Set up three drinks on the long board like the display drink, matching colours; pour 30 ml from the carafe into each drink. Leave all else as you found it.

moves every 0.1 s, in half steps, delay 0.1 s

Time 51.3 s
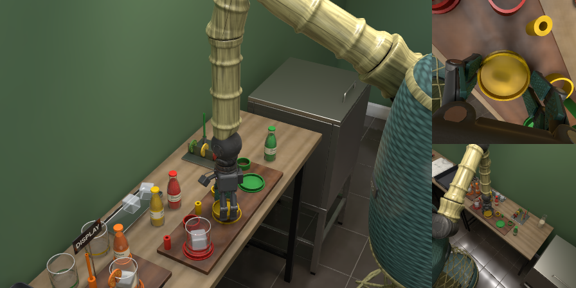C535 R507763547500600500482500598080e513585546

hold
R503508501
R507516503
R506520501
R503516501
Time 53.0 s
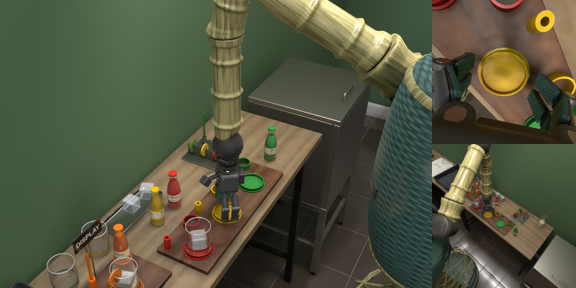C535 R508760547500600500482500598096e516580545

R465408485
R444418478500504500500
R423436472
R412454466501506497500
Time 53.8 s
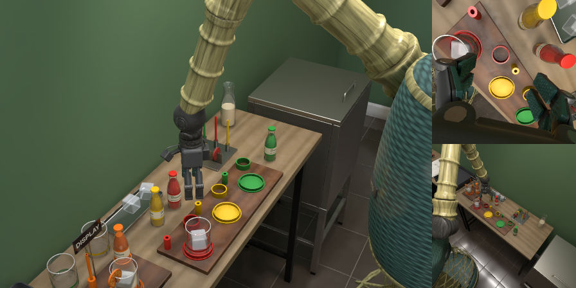C535 R478734536501600500487500599092e524568512

R406470465500504500500e491518448
R406470465501504502500e490522453
R406472465501506502500e490522471
R406470465498506501500e487520495
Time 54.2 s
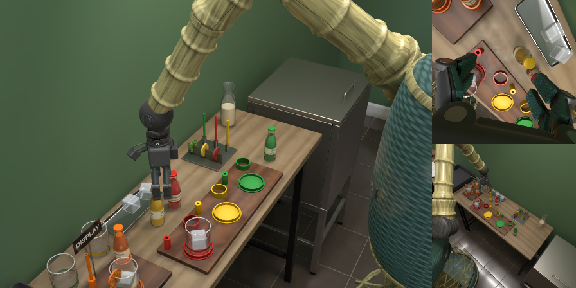C535 R457727528500600500491500600092e522572501

R407470466498504501500e485518510
R405470467498504501500e481522508
R406472465501506502500e477526513
R405474463501506502500e476534507
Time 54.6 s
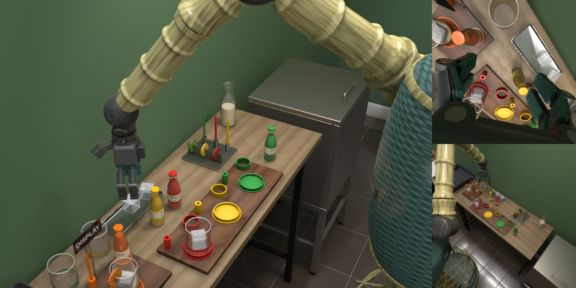C535 R437721521501600500495500600092e517577503

R409498465498506501500e467554494
R415526468498504501500e459568504
R439562478e457570522
R467590491499502503500e459572518
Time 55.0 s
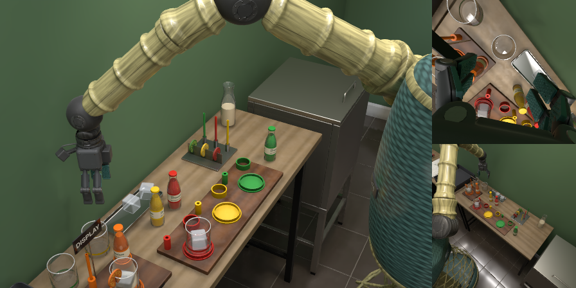C535 R418722513501600500498500600092e509591504

R489602498e465568509
R501600497
R503582498
R502562499
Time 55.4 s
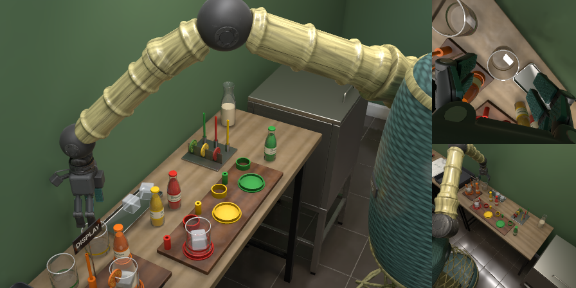C535 R415743512501600500499500600092e502605506

R503532501
R503510501
hold
hold
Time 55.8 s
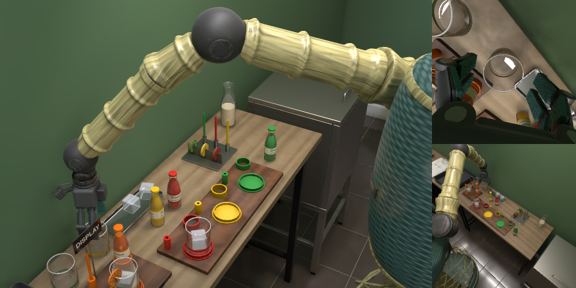C535 R415749513500600500499500600092e501608506

R499520498
R499540498
R502550499
R500544500
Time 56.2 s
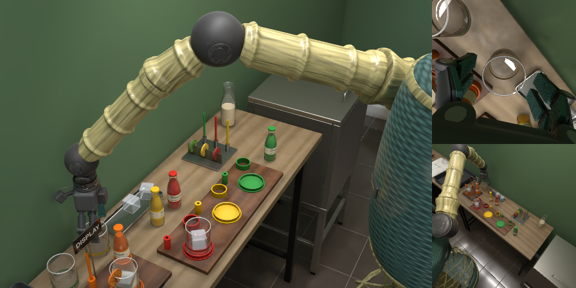C535 R415755512500600500499500600092e500613506

R502528499
R500510500
R500502500
hold
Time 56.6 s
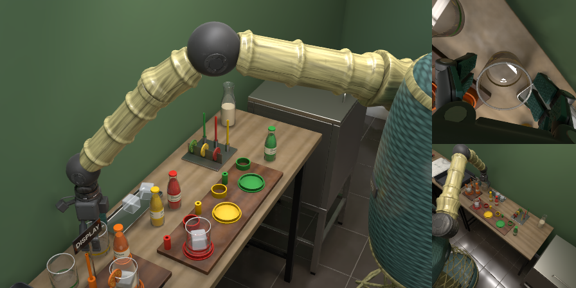C535 R415760512500600500499500600092e499616506

R500500500500500500472
hold
hold
R502500499
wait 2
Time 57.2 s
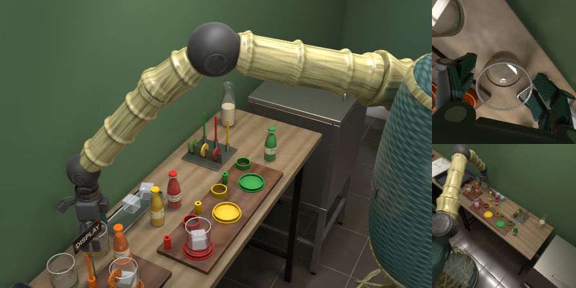C535 R415760512500600500499500600081e499616506

hold
R500500500
hold
R500500500500500500492
hold
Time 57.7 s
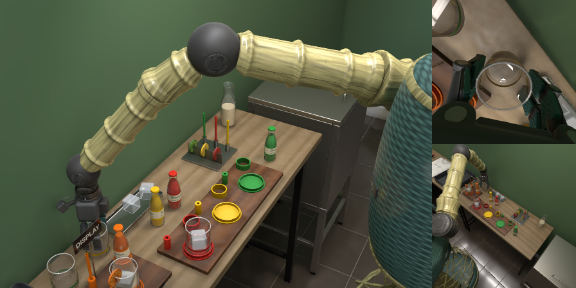C535 R415760512500600500499500600069e499616506

hold
R500474500
R500446500
R500416500
